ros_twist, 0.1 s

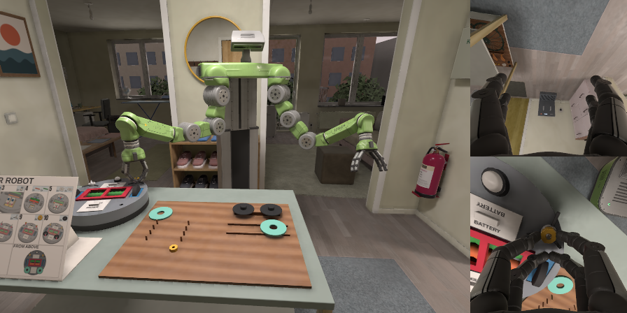R 284 -639 94, 0 0 -100, -22 98 0, 20, tips 18 -18 146, 18 19 147, -18 7 143, -18 -7 143. L 550 454 73, 41 -14 -90, 32 95 0, 126, tips 18 74 147, 18 -74 147, -18 -74 147, -18 74 147. Base. Camera 1327 -557 506, -89 33 -31, 35 94 -1

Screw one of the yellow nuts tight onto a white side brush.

right_twist: {linear: {x: -0.007, y: -0.034, z: 0.000}, angular: {x: 0.01, y: -0.01, z: -1.96}}
right_gripper: {position: 0.006}
right_thumb: {thumb_x: 0.000, thumb_y: 0.000, thumb_z: 0.000}
right_index: {index_x: 0.000, index_y: 0.000, index_z: 0.000}
right_middle: {middle_x: 0.000, middle_y: 0.000, middle_z: 0.000}
right_ring: {ring_x: 0.000, ring_y: 0.000, ring_z: 0.000}
left_twist: {linear: {x: 0.000, y: 0.000, z: 0.000}, angular: {x: 0.00, y: 0.00, z: 0.00}}
left_gripper: {position: 0.126}
left_thumb: {thumb_x: 0.000, thumb_y: 0.000, thumb_z: 0.000}
left_index: {index_x: 0.000, index_y: 0.000, index_z: 0.000}
left_middle: {middle_x: 0.000, middle_y: 0.000, middle_z: 0.000}
left_ring: {ring_x: 0.000, ring_y: 0.000, ring_z: 0.000}
cmd_vel: {linear: {x: 0.000, y: 0.000}, angular: {z: 0.00}}
